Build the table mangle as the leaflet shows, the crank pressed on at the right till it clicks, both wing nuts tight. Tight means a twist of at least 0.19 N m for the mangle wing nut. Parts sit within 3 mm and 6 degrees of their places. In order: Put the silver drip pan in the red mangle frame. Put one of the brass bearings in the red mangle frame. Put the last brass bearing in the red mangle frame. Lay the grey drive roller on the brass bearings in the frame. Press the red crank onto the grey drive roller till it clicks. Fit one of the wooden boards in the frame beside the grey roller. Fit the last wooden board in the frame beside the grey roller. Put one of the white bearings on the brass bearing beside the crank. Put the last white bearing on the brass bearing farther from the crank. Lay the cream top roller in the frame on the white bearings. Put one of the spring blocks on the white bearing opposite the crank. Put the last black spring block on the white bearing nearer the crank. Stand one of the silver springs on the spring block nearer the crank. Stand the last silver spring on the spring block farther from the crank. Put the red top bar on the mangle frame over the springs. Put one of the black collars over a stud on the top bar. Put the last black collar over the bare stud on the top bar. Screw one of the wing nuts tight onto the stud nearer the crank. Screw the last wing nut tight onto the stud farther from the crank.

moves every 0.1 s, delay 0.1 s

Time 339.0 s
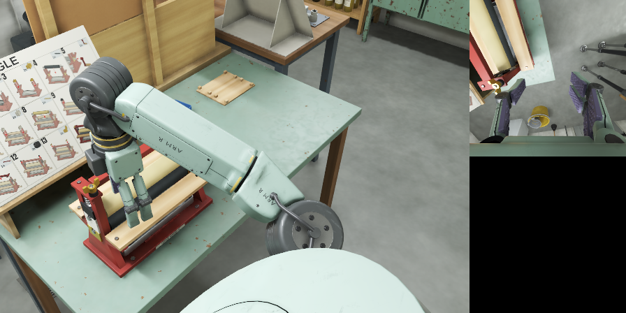C542 R457653386499600500560500420080e530630350

hold
hold
hold
hold
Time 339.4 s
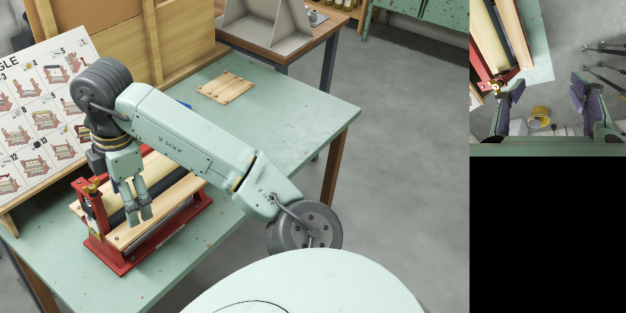C542 R457653386500600500560500420080e530630350

hold
hold
hold
hold
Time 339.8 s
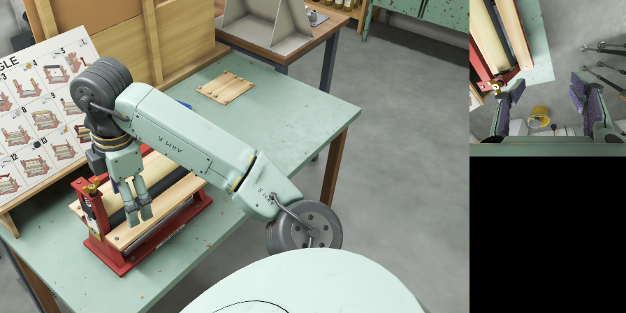C542 R457653386500600500560500420080e530630350

hold
hold
hold
hold
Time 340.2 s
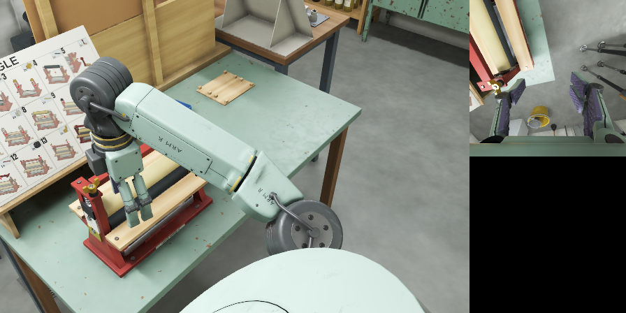C542 R457653386500600500560500420080e530630350

done
